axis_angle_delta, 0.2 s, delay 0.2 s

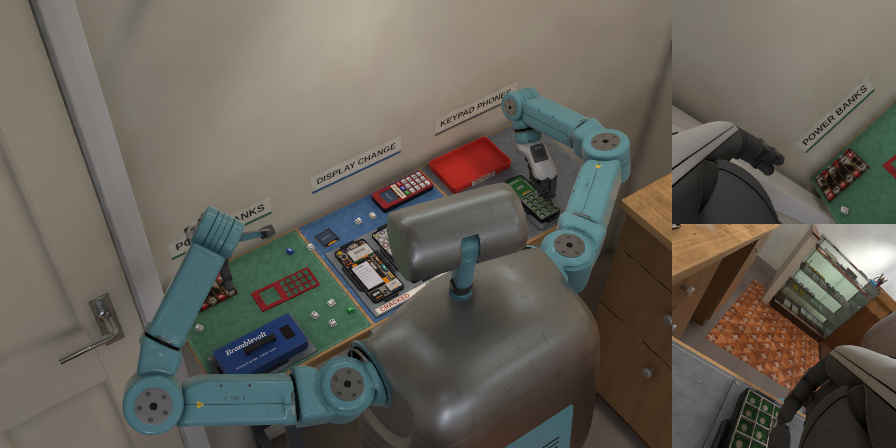R 394 -506 51, -4 -1 -100, -97 25 3, 0, tips 17 35 106, 19 56 108, 6 45 63. L 413 299 324, 0 0 -100, -100 0 0, 96, tips 15 12 123, 21 -106 124, 4 -106 125. Base. Camera -590 612 1551, 58 -33 -74, -53 -84 -4

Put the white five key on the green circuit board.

right position: -0.1 0.0 -0.9; rotation: 0.03 -0.01 1.00 10.8; thumb: 0.0 0.5 -0.2; index: 0.0 -0.4 -0.3; middle: 0.0 0.0 0.0
left position: 0.0 0.0 0.0
base: 0.0 0.0 0.0
